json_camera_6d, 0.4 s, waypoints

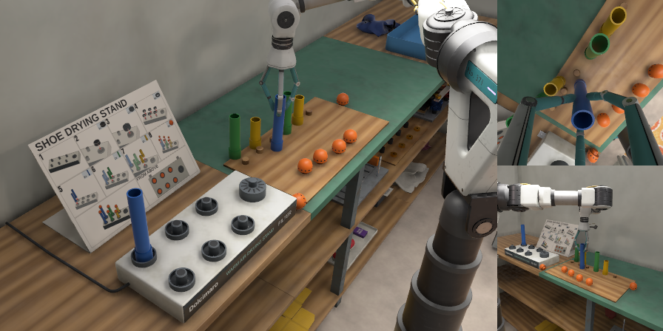R 91 -172 1554, -1 81 59, 86 31 -41, 26, tips 0 -15 199, 17 10 199, -20 12 199. Base. Camera 1742, 1 -81 -58
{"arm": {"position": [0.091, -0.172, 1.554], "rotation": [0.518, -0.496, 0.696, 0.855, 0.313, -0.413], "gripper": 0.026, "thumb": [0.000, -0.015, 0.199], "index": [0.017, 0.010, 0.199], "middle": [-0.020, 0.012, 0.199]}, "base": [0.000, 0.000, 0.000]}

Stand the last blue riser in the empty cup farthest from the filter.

{"arm": {"position": [0.089, -0.199, 1.529], "rotation": [0.518, -0.496, 0.697, 0.855, 0.314, -0.413], "gripper": 0.011, "thumb": [0.000, 0.002, 0.193], "index": [-0.007, -0.003, 0.190], "middle": [0.005, -0.003, 0.189]}, "base": [0.000, 0.000, 0.000]}
